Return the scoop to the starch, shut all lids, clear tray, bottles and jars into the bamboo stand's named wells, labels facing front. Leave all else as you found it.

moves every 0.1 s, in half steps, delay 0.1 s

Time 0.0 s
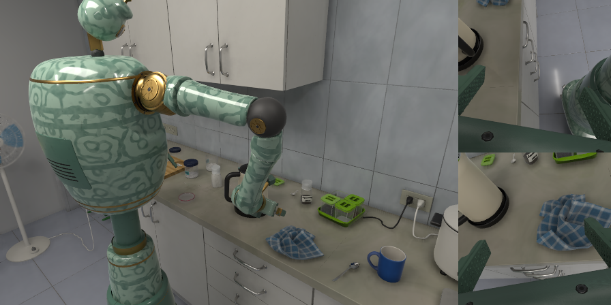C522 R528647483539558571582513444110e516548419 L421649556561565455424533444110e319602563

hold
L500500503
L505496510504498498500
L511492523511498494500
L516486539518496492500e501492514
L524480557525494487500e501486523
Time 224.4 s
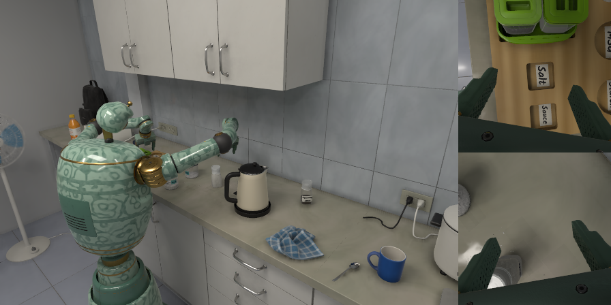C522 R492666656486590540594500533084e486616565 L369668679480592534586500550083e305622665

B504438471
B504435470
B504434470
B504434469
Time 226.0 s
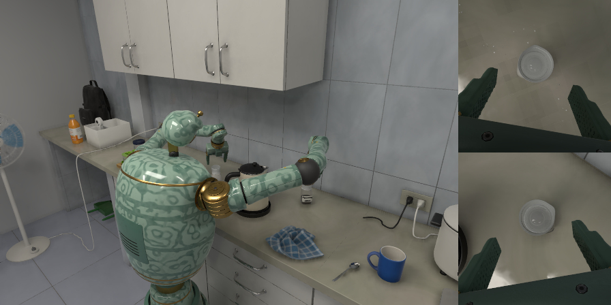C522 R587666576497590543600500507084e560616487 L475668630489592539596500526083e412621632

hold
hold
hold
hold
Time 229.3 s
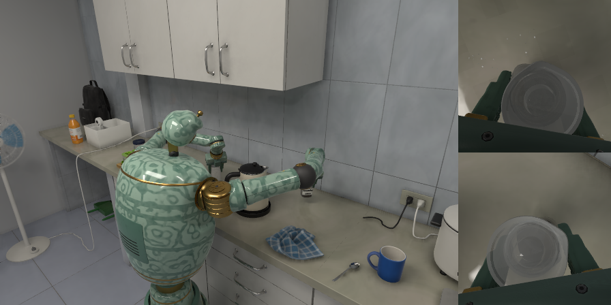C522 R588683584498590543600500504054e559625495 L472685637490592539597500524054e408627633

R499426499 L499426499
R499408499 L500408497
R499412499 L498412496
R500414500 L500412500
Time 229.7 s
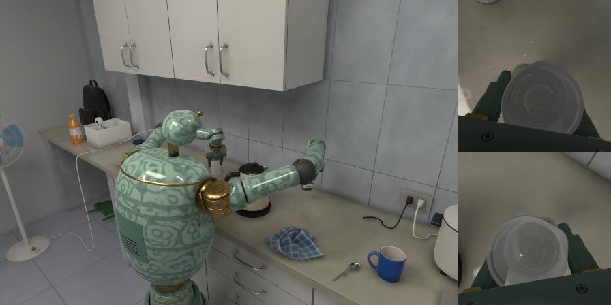C522 R588671584498590543600500504054e559619495 L472673637490592539597500524054e408619632

R500418500 L500418500
R497446500 L499446499
R499480499
hold
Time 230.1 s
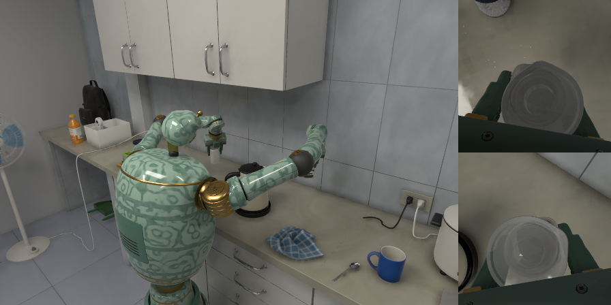C522 R587655584498590543600500504054e556612496 L472658637490592539597500524054e407610630

hold
hold
B500502500
B499506500
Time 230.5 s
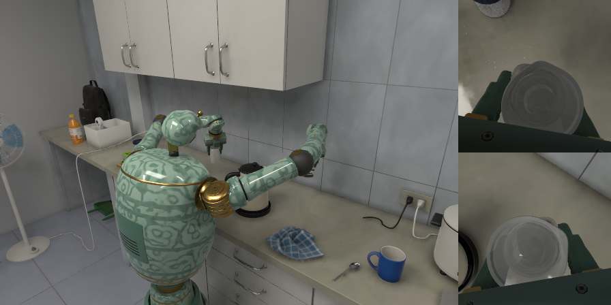C522 R588655584498590543600500504054e556612496 L472658637490592539597500525054e407610630

B498511500
L496498499 B497516500
B497521500
R497496500 B496526500
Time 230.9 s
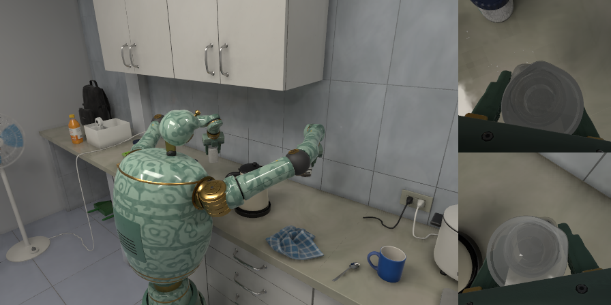C522 R584656586498590543600500504054e553612498 L469658639490592539597500524054e404610632

B496530499
B495534499
B494537500
B493541500
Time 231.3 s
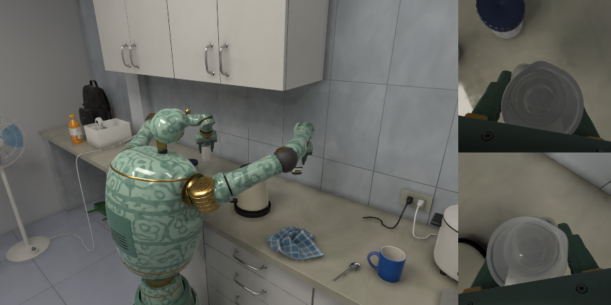C522 R574655593498590543600500504054e542612505 L459658646490592539597500524054e393610640

B493545500
B493549500
B492552500
B492554499
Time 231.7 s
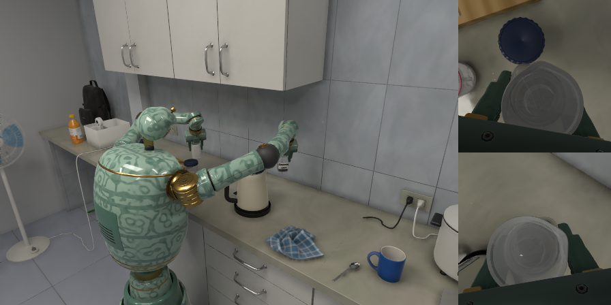C522 R556656605498590543600500504054e522612519 L440658658490592539597500524054e373610653

B492556499
B491559500
B490561500
B490562500
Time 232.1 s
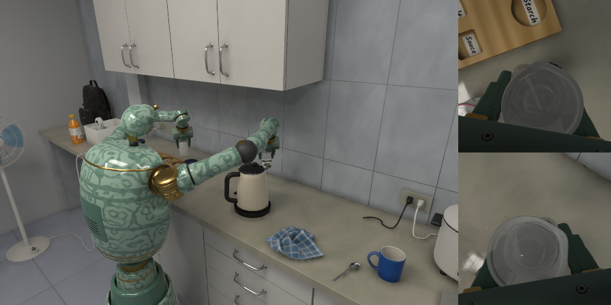C522 R538656617498590543600500504054e506612529 L423658670490592539597500524054e358610664

B490564499
B490565499
B490565499
B490565500
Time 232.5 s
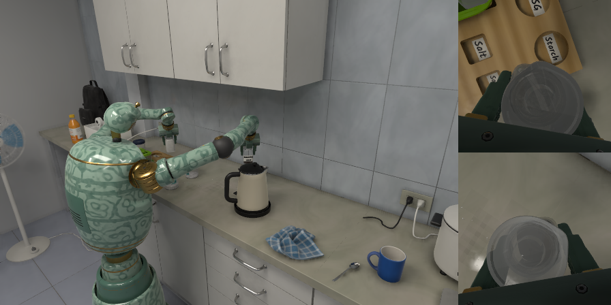C522 R513656634498590543600500504054e478612548 L397658688490592539597500524054e329610683

B490565500
B491565500
B491563500
B491562499
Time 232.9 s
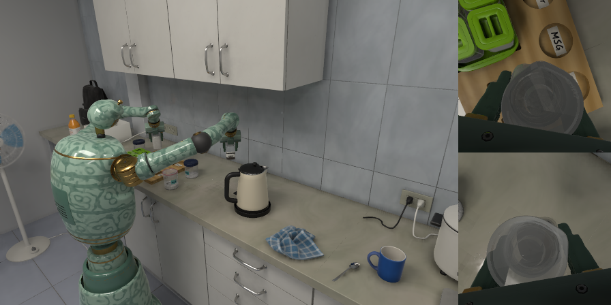C522 R489655650498590543600500504054e455612564 L374658703490592539597500524054e306610699

B490560499
B491558499
B491556500
B492554500
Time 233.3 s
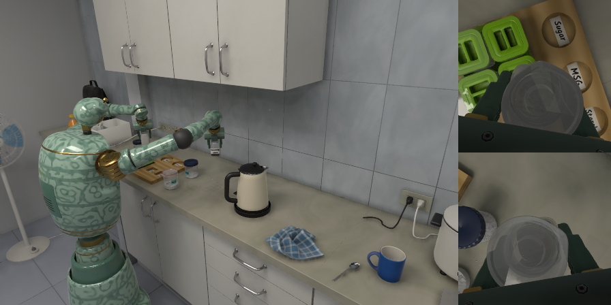C522 R468655664498590543600500504054e434612578 L353658718490592539597500524054e286610713

B492551500
B493548500
B493544500
B494541499
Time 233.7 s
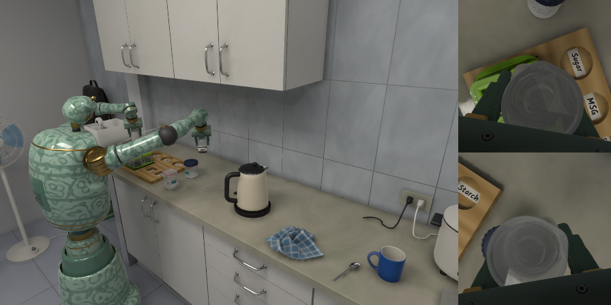C522 R452655675498591542600500504054e420612587 L337658729490592539597500524054e272610722

B494537499
B495533500
B496529500
B496524500
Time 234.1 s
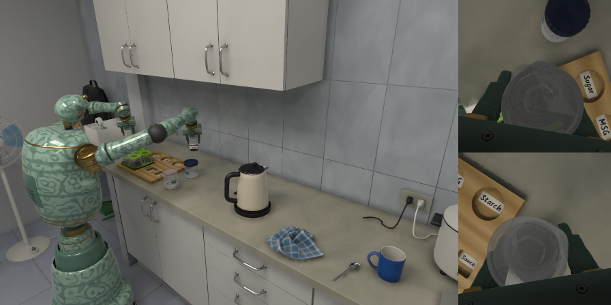C522 R437655685498590543600500504054e404612598 L322658739490592539597500524054e256610733

B497520500
B498515500
B498511500
B499506500
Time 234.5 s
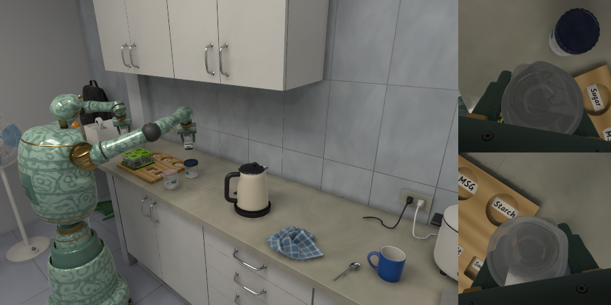C522 R431655689498590543600500503054e399612601 L316658743491592539597500524054e252610737

hold
hold
hold
hold
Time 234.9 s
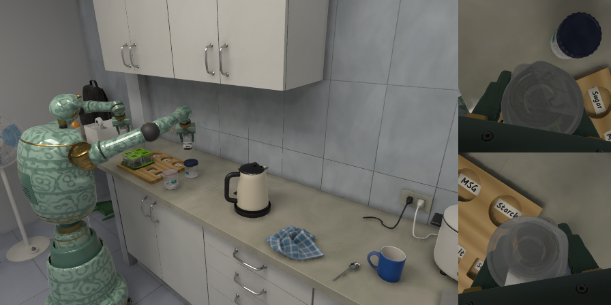C522 R431656689498590543600500503054e398612602 L316658744490592539597500524054e250610737

hold
R478514483500514500500
R457530464500530500500
R445534456500534500500
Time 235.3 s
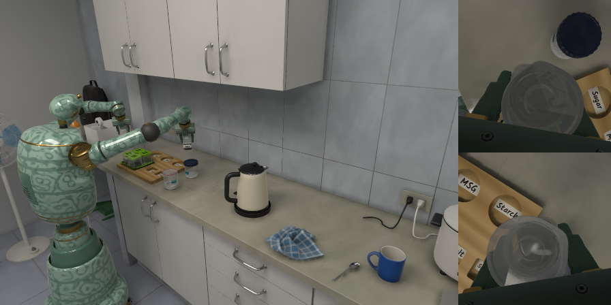C522 R428658688502591542600500496054e400612595 L315658744490592539597500524054e250610737

R444532458500534500500
R442534459500536500500
R444536458500536500500
R445536456500536503500
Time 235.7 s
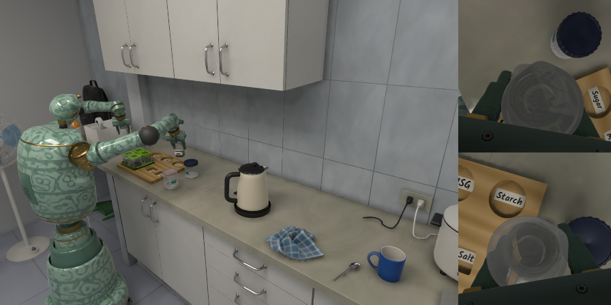C522 R416666679513590541596499471054e401612583 L315658744490592539597500524054e250610737

R445536456500536503500
R445536456499536501500
R445536456500536500500
R447534458500536500500
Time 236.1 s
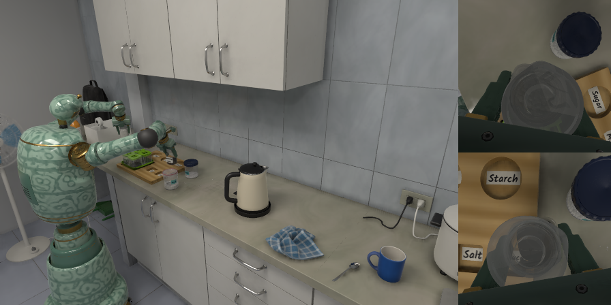C522 R405674670523590536585500447054e401612579 L315658744490592539597500524054e250610737

R448532459499534501500e499496504
R466520475499520501500e498494509
R487506491
R497500497500502500500
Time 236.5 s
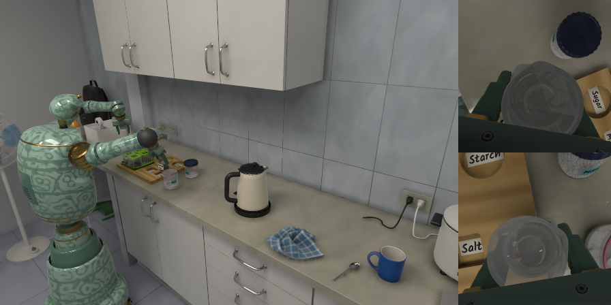C522 R396679663529590532573500432054e401612579 L315658744490592539597500524054e250610737

hold
hold
R500498500
hold
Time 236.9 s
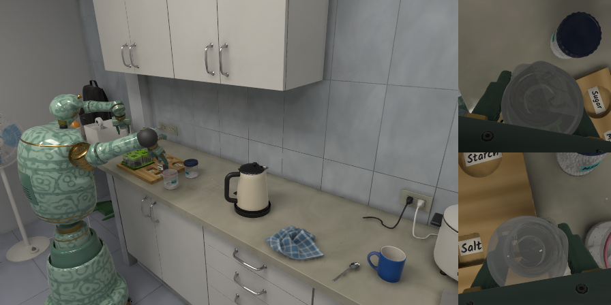C522 R396680663529590531573500431054e401612579 L315658744490592539597500524054e250610737

hold
hold
hold
hold
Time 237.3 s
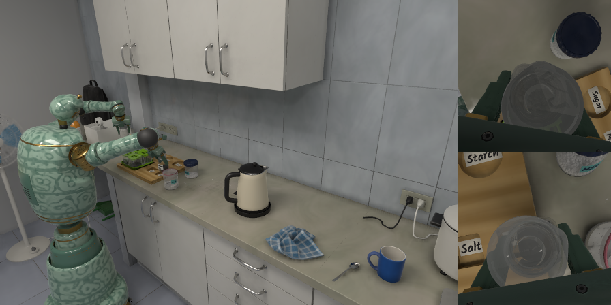C522 R396680663529590531573500431054e401612579 L315658744490592539597500524054e250610737

hold
hold
R474500523
R454504545
